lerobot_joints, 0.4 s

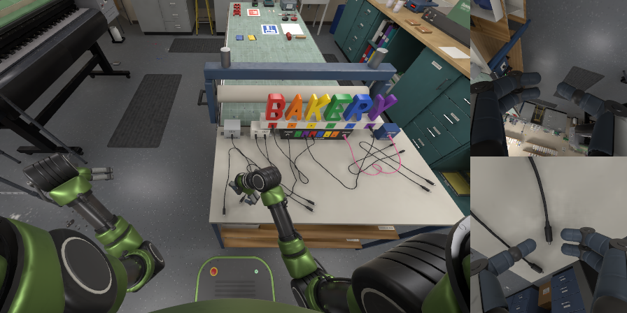R joints -22 -7 122 24 -82 151, 407 -34 31, -5 4 -100, -57 -82 0, 32, tips 0 -25 130, 12 24 131, -12 24 131. L joints 43 7 134 -11 -104 -120, 425 488 188, 48 -12 -87, -10 98 -19, 21, tips 0 20 130, 12 -18 131, -12 -18 131. Torso joints 599. Base. Head 0 55. Camera 104 1 774, 57 0 -82, 0 -100 0
{"right_j1.pos": -21.8, "right_j2.pos": -6.8, "right_j3.pos": 121.6, "right_j4.pos": 23.8, "right_j5.pos": -81.8, "right_j6.pos": 151.3, "right_grip.pos": 25, "right_thumb_x.pos": 0.0, "right_thumb_y.pos": -25.1, "right_thumb_z.pos": 129.7, "right_index_x.pos": 11.5, "right_index_y.pos": 23.8, "right_index_z.pos": 130.6, "right_middle_x.pos": -11.5, "right_middle_y.pos": 23.8, "right_middle_z.pos": 130.8, "left_j1.pos": 42.8, "left_j2.pos": 7.2, "left_j3.pos": 133.8, "left_j4.pos": -11.1, "left_j5.pos": -103.7, "left_j6.pos": -120.4, "left_grip.pos": 16, "left_thumb_x.pos": 0.0, "left_thumb_y.pos": 19.6, "left_thumb_z.pos": 129.5, "left_index_x.pos": 11.5, "left_index_y.pos": -18.2, "left_index_z.pos": 130.7, "left_middle_x.pos": -11.5, "left_middle_y.pos": -18.1, "left_middle_z.pos": 130.8, "t1.pos": 599.0, "forward.pos": 0.0, "left.pos": 0.0, "turn_left.pos": 0.0, "pan.pos": -0.1, "tilt.pos": 55.0}

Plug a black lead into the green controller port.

{"right_j1.pos": -21.9, "right_j2.pos": -7.6, "right_j3.pos": 119.1, "right_j4.pos": 24.0, "right_j5.pos": -78.7, "right_j6.pos": 149.9, "right_grip.pos": 17, "right_thumb_x.pos": 0.0, "right_thumb_y.pos": -20.1, "right_thumb_z.pos": 129.7, "right_index_x.pos": 11.5, "right_index_y.pos": 18.8, "right_index_z.pos": 130.6, "right_middle_x.pos": -11.5, "right_middle_y.pos": 18.8, "right_middle_z.pos": 130.8, "left_j1.pos": 42.8, "left_j2.pos": 7.2, "left_j3.pos": 133.8, "left_j4.pos": -11.1, "left_j5.pos": -103.7, "left_j6.pos": -120.4, "left_grip.pos": 16, "left_thumb_x.pos": 0.0, "left_thumb_y.pos": 19.5, "left_thumb_z.pos": 129.6, "left_index_x.pos": 11.5, "left_index_y.pos": -17.9, "left_index_z.pos": 130.6, "left_middle_x.pos": -11.5, "left_middle_y.pos": -18.8, "left_middle_z.pos": 130.6, "t1.pos": 599.0, "forward.pos": 0.0, "left.pos": 0.0, "turn_left.pos": 0.0, "pan.pos": 0.0, "tilt.pos": 55.0}
